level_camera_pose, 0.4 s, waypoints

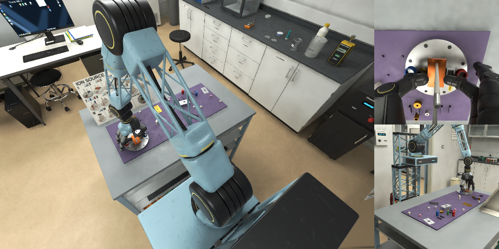R -318 873 562, 0 100 0, -85 0 -53, 31, tips 0 -29 159, 30 94 177, 0 25 161, -30 94 176. Base. Camera 913, 0 80 61, 100 0 0
R420718391500600500415500447031t500500500i500500500m500500500r500500500 B500500500

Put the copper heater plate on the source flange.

R420718390500600500415500447035t500498500i500501499m500501500r500501500
